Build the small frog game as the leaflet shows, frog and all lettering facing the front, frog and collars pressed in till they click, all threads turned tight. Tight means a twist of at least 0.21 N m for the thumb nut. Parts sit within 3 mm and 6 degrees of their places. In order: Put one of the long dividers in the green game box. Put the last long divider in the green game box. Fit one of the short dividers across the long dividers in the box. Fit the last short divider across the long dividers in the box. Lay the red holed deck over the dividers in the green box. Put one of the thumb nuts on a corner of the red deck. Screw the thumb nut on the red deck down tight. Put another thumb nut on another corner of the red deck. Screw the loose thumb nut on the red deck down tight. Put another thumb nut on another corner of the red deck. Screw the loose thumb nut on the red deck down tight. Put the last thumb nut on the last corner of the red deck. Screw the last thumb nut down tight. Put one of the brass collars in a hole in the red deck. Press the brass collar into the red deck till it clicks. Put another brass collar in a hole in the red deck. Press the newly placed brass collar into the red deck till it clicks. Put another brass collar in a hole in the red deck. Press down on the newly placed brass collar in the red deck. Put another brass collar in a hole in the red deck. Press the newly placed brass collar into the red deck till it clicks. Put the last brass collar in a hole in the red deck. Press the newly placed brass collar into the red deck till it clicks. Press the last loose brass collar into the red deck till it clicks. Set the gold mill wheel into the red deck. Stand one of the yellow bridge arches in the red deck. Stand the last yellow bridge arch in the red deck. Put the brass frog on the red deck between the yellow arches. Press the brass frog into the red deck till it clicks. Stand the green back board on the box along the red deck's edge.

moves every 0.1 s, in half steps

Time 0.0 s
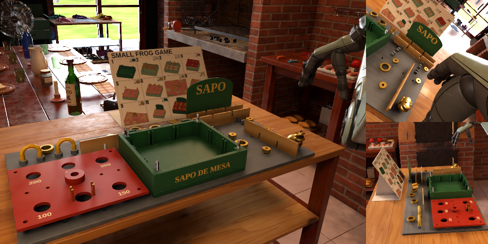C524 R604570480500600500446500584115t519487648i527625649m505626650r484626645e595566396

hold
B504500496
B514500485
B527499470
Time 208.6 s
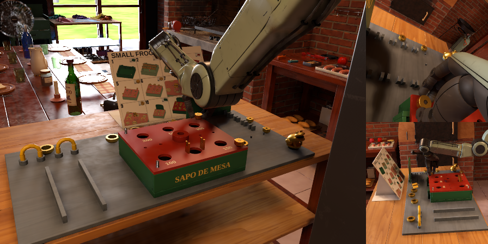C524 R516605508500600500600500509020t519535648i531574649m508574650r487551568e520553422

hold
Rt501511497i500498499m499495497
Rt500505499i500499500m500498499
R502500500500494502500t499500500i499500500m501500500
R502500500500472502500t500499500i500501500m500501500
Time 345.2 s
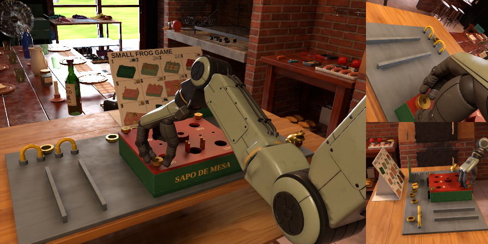C524 R487604428501600501414500551030t519531649i531581650m508580650r487548579e548571342

R500500500498422500500
R500500500498420500500
R500500500498418502500
R500498498498420502500
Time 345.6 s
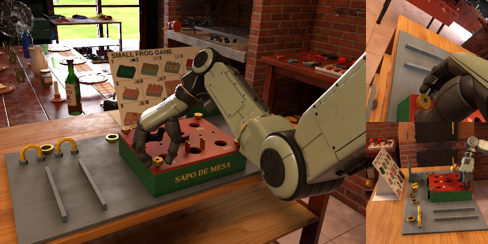C524 R487604428500600501401500486030t519531649i531581650m508580650r487548579e545561357

R500498498498422500500
R500498498498426500500
R500496500496434499500
R500498500498438498500
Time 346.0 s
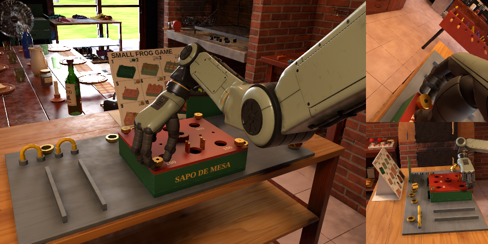C524 R487604428500600500424500435030t520531649i531581650m508580650r487548579e538547371

R500498498500444500500
R498498498498468500500
hold
hold
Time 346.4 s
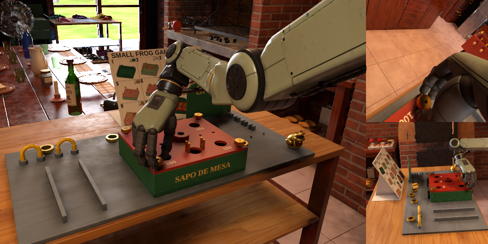C524 R487604427500600500443500418030t520531649i531581650m508580650r487548579e533538377

R502498500
hold
Rt500502500i500498500m500498500
R500500500500502500500t500504500i500495500m500495500
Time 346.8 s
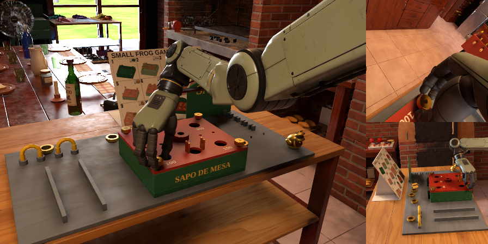C524 R487604428500600500443500418030t520532648i531580650m508580650r487548579e533538377

R500500500500504500500t500504500i500495500m500495500
R500500500500504500500t500504500i500495500m500495500
R502500500500504500500t500504500i500495500m500499500
R502502500500504500500t500502499i500499499m500498499
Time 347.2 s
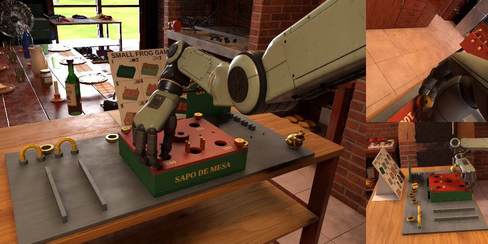C524 R487604427500600500441500420021t520535649i531575650m508576651r487548579e534539377

R500502500500510500500t501506498i499497498m500496498r500500498
R500500500500532500500t501510497i499495498m500493497r500500496
R502500500502552500500t501511497
R502500500502560500500i499494499r500500496
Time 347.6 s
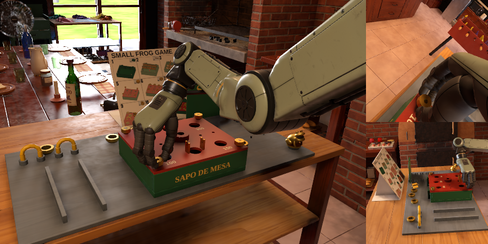C524 R487604428500600500424500435019t520537648i531575650m508575650r487548576e538547371

R500500500500568500500r500500497
R500500500500574500500r500500497
R500500500500578502500r500501497
R500500500502580502500
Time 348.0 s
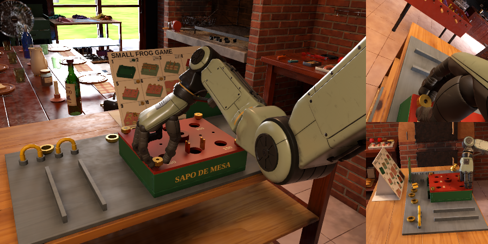C524 R487604427500600499401500486019t519537648i531575650m508575650r487549572e545561357

R500500500502580500500r500501497
R500500502500578500500
R500500502500574500500r500501498
R500500502502572500500
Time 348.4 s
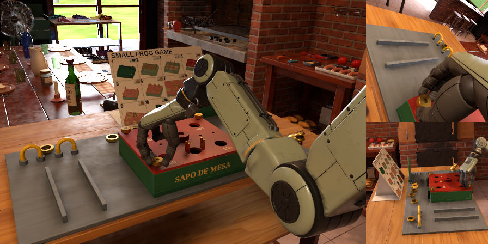C524 R487604427500600499410500544019t520536648i531575650m508575650r487550569e548570343

R500500500502570498500r500502499
R500500500500568498500
R502500502500566500500
R502500502502566500500
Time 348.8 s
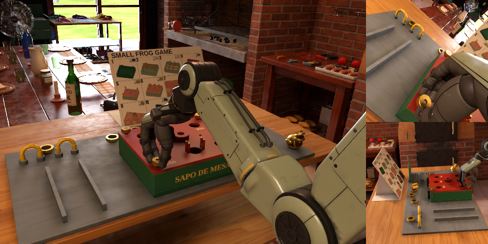C524 R487604427500600499445500583019t520536648i531574650m508574649r487552568e547574334

R502500502502566498500
R500500502500566498500
R500500502500568498500
R502500502500568500500
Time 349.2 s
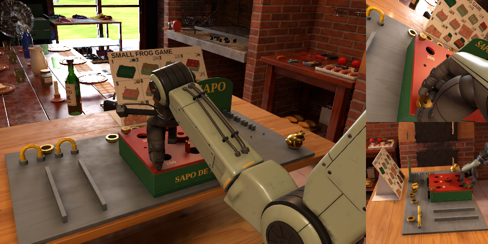C524 R487604427500600500487500599019t520536648i531574650m508574649r487552568e542573331

R502500502500570500500
R502500502500574498500
R502500502498576498500
R502500502498578498500t501513497m499496499
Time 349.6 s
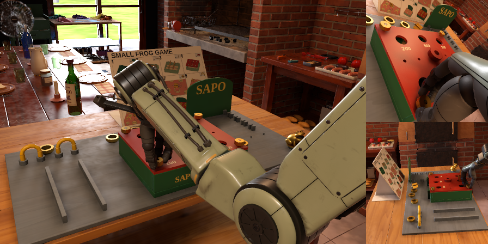C524 R487604427499600501548500588019t520535648i531573650m508574649r487552568e533569336

R502500502498580498500
R502498502498578498500
R502498500498552498500
R502498500498520500500
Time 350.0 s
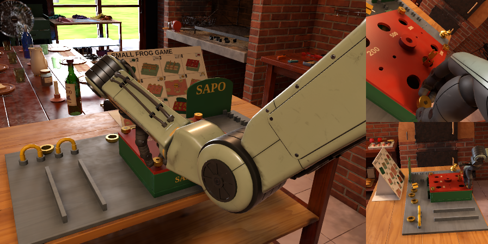C524 R487604427500600501585499552019t519535648i531573650m507574650r487552568e522559346

R504498501498504500500
hold
Rt502511498i499497499m500497499
R502500500498498500500t501505499i500499499m500499499
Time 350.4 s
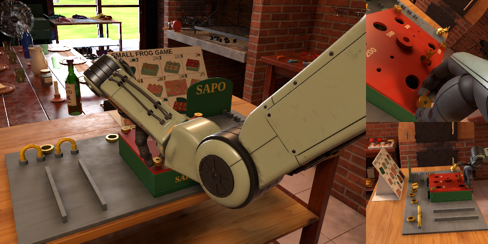C524 R487604427500600501586499550019t519535648i531573650m507574650r487552568e521559346

R502500500498494500500t499500500i500501500m500501500
R502500500498468500500t500499500
R502500500498438500500i500501500m500501500
R502502498498422500500t500500499i500501500m500501500
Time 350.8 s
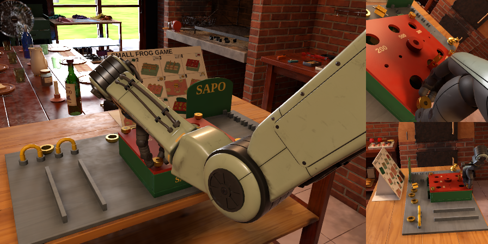C524 R487604428501600500572500570023t519533649i531574650m507575650r487552568e526563342

R502502498500418502500t499498499i500503500m500503500
R502502498500420502500t499497499i500504500m500504500
R502502500500424500500i500503500m500503500
R500502500500426500500t500499500i500503500m500503500r500499503
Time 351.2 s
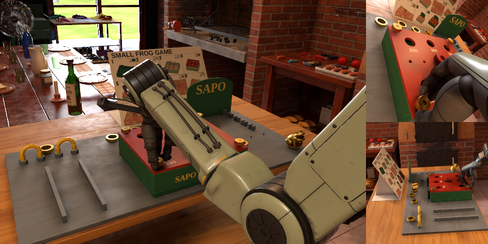C524 R487604428501600500526500596029t519530648i531578650m507578650r487552568e538571334

R500502498500428502500t501501501r500498507
R500500498500430502500t501502501r500497508
R500500498500430502500m501500500r500498507
R500502500500432502500i500501500r500499505
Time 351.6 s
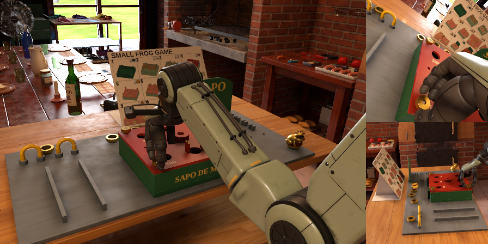C524 R487604427501600500466500594030t519531649i531580650m508581650r487549576e545574332

R502502500498434502500
R500502500498434502500
R500500500498432502500
R500500500498430502500
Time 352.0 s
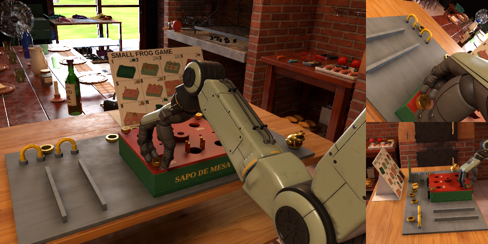C524 R487604427501600500425501566030t519531649i531581650m508580650r487548579e548573337

R500500500500428502500
R500500500500426502500
R500500500498422502500
R500498500498418502500
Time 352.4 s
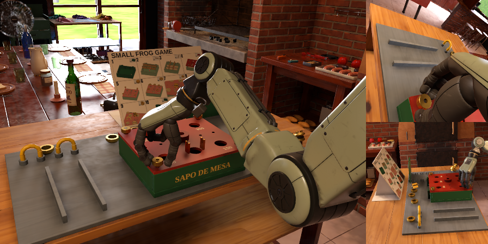C524 R487604427501600501401501515030t519531649i531581650m508580650r487548579e547567349

R500498502498420500500
R500498502498422500500
R498498500498422502500
R498498498498426500500
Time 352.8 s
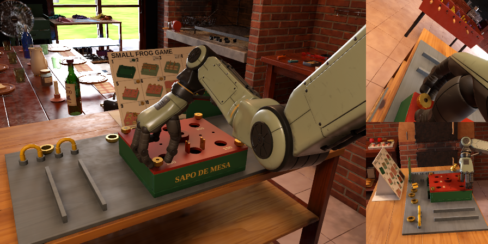C524 R487605428500600501410500456030t519531649i531581650m508580650r487548579e542554365

R500496498498434500500
R500496500498440500500
R500498500498448500500
R500498500500472500500
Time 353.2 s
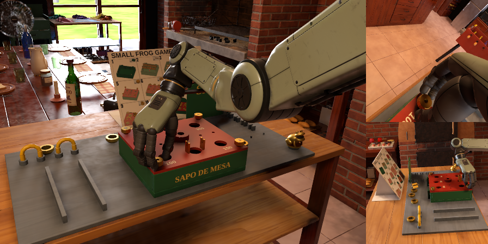C524 R487604428500600500440500420030t519531649i531581650m508580650r487548579e534540376

R500498500500492500500
hold
hold
R500500500500502498500t500503500i500499500m500497500
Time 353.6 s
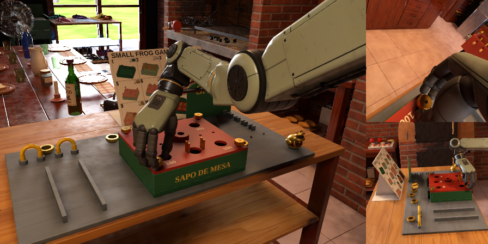C524 R487604428500600500443500418030t519531649i531581650m508580650r487548579e534538377

R500502500500504498500t500506500i500496500m500495500
R498502500500504500500m500495500
R500500500500504500500t500505500i500496500m500499500
R502500500500504500500t500500499i500496501
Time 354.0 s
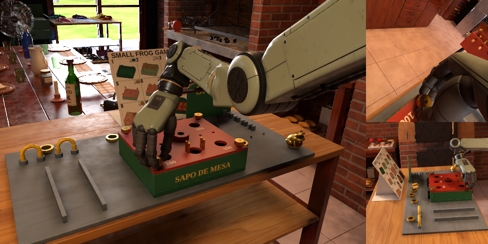C524 R487604428500600500441500419023t519536649i531577650m509577650r487548579e534539376

R500500500500508500500t500502499i500501500m500498499
R500500500500530500500t501506498i500499499m499495498
R500500500500552500500t501511498i499497499m499494498r500500496
R500500500500560502500t501511497i499495498
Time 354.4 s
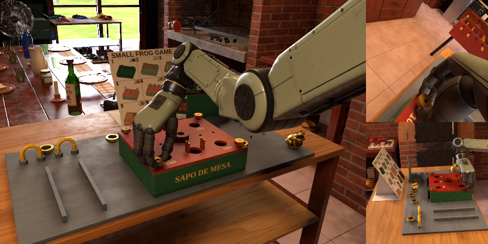C524 R487604428501600500424501434021t519537648i531577650m508575649r487548578e538546372

R502500498500566502500t502512497m500495498
R500500498502574500500t502513496i499494498r500500497
R498500498502578500500t502512497m500494498r500500497
R498500500500578500500r500500497
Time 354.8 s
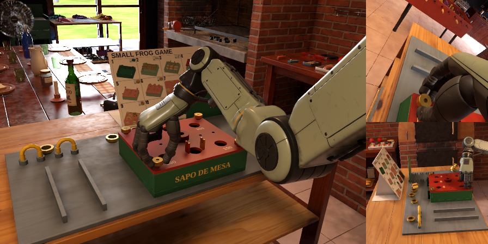C524 R487604428501600500403501477019t519538648i531577649m508575649r487548574e545561358

R498500500500580500500r500501497
R498500500502578500500r500501497
R498500500502574500500
R498500502502572500500m500496499r500501497
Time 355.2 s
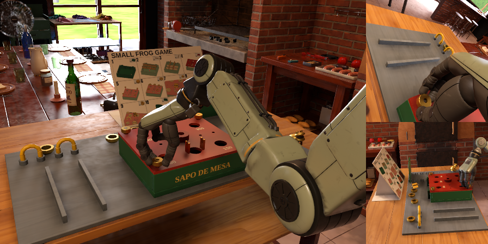C524 R487604427500600499410501543019t519537648i531576649m508575649r487549570e548570343

R498500502502570500500
R498500502502568500500
R498500502502566498500t503513497r499502499
R498500502502564498500
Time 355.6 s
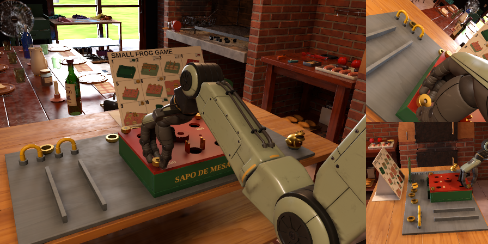C524 R487604427499600500443500582019t519537649i531576649m508575650r486551567e547574333

R499500504500564498500
R499500504500566498500
R498500504500568498500
R499500504500568498500
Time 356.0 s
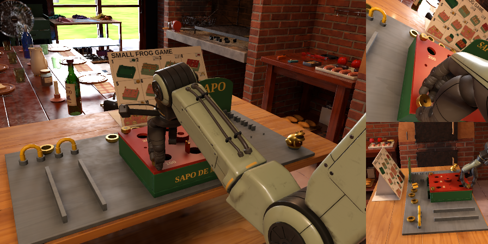C524 R487604427499600499491501600019t519537649i531576649m508574650r486552567e543574331

R499500504500568498500
R499500504501572496500
R499500504501576496500
R499500504500578498500
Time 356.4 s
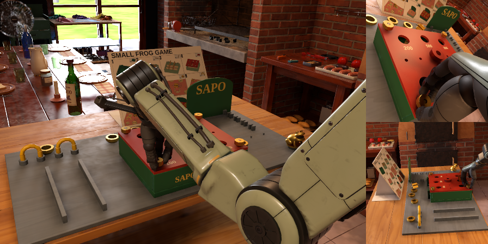C524 R487605427499600500545500589019t519536649i531575649m508574650r486552567e533569336

R499500504498580498500
R501498504498582498500
R501498504499560496500
R501498504499526496500
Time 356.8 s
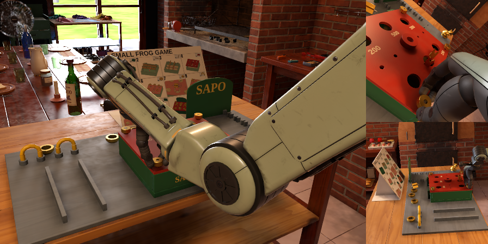C524 R487605427499600500585500553019t518536649i530575649m508574650r486552567e522560345

hold
hold
Ri499496499
Rt502507498i500498499m500498499
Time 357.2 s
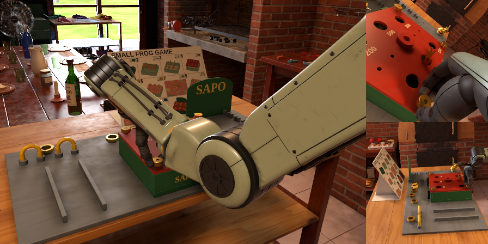C524 R487604427500600500586500550019t518536649i530575649m508574650r486552567e521559346

R503498504500492500500t499500500i501500500m500501500
R503500504500462500500t500499500i500501500
R502500502498432498500m500501500
R502500500498420498500t501501500i500502500m500501500
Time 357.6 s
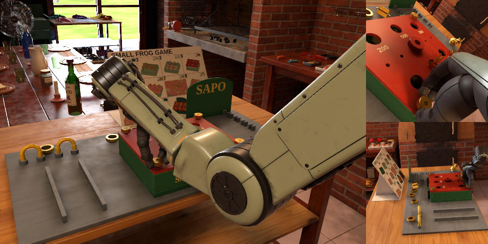C524 R487604428500600500570500572024t518533649i531576649m508575650r486552567e527564341

R502500498500418500500t500500499i500502500m500502500
R502500498500418500500t500498499i500504500m500504500
R502502500500422500500i500502500
R502502502502426500500
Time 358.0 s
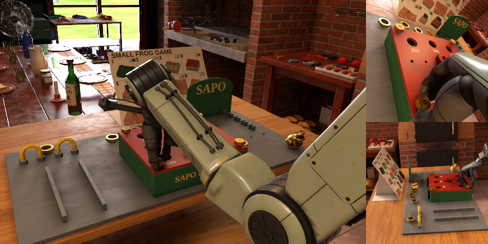C524 R487604428500600499516501599029t518531648i531579649m508579650r486552567e538572333

R500502500502428500500m500502500r500498505
R500500500500430500500t501500500i500501500r500499506
R500500500500432500500i500501501r501499506
R502502500500432500500r501499506
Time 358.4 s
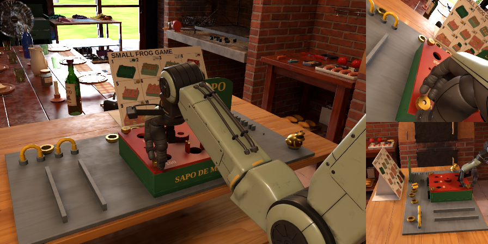C524 R487604428500600500464500593030t519531648i531580649m508581650r486551573e545574332

R502502500500432500500r500499505
R500502500500432500500r500498505
R500502500498432500500t501501500
R500500502498430500500
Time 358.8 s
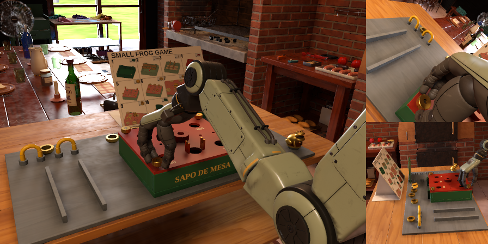C524 R487604427501600500423500564030t519531648i531580650m508581650r487548579e548573337

R500500502498428500500
R502500502498426502500
R502500502500422502500
R500500502500420500500
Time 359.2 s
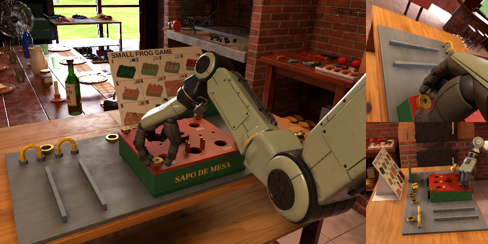C524 R487604428500600501401500513030t520532648i531580650m508581650r487548580e547566350

R500500500498420500500
R500500500498420500500
R500498502498422500500
R500498500498428500500
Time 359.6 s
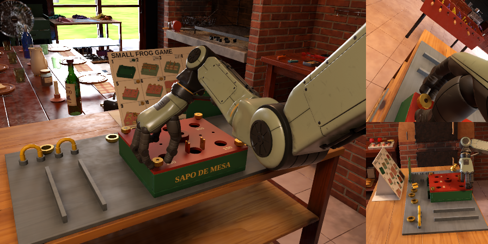C524 R487605428500600500411500455030t520532648i531580650m508581650r487548580e542554366

R500498500500434500500
R500498500500438500500
R498496500498450500500
R498496498498474498500
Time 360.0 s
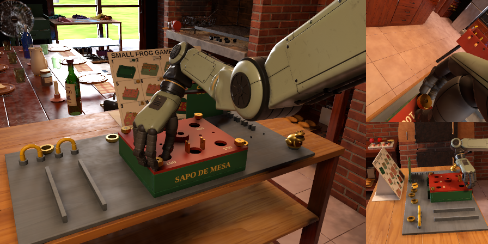C524 R487605428499600500437500422030t520532648i531580650m508581650r487548580e534539377

hold
hold
R502500500
hold
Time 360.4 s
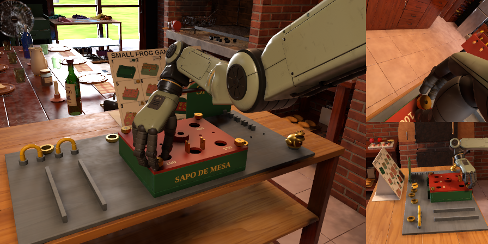C524 R487604427500600500443500418030t520532648i531580650m508581650r487548580e533538377

Rt500502500i500497500m500497500
R500500500500502500500t500504500i500495500m500495500
R500502500502504500500i500494500m500495500
R500502500502504500500t500503500i500494500m500495500
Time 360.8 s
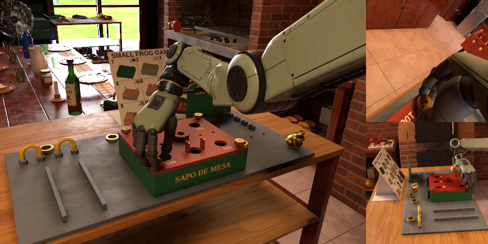C524 R487604428500600500442500419024t520534648i531577650m508577650r487548580e534539377

R500500500500504500500t500503501i500499500m501500500
R500500500500504500500t500501500i499498499m500499499
R502502502500512500500t500506498i499496498m500497498r500501498
R502502502500534500500t501510497i499493498m499494498r500500496
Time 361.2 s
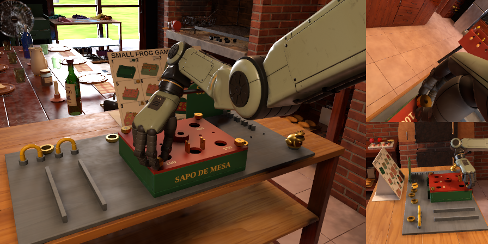C524 R487605428500600500437500422021t519536649i531575650m508576650r487548579e535541375

R500500500500554500500t501511497i499493498m500494498
R500498500500562502500i499492498r500500497
R500500502500568502500i499493498r500500497
R500500502500574500500t502510497r500500497
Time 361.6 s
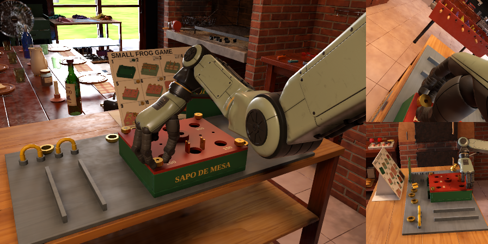C524 R487605428500600500412500452019t519537648i531575650m508576650r487548575e542554365

R500500500502578500500r500501497
R500500500502578500500r500501497
R500500500502578500500
R500500502502576500500r500501497
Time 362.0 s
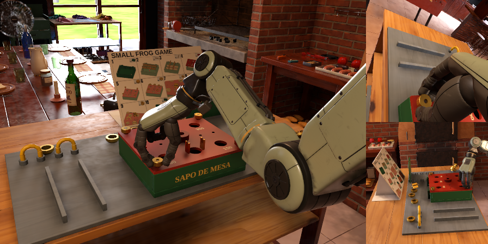C524 R487605427500600500401501517019t520536648i531574650m509575649r487549571e547567349

R500500502502574500500
R500500502500572500500
R500500502500568500500t500511497r500502498
R500500502502566500500
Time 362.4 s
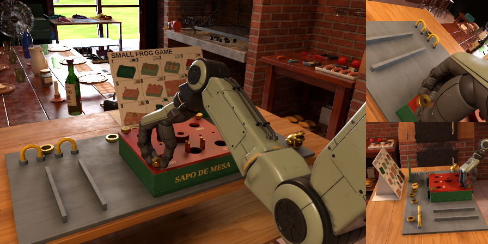C524 R487605427500600499425501566019t520536648i531574650m508574649r487551568e548573337

R502498502502566500500
R502498502500564500500
R500500502500564498500
R500500502500566498500
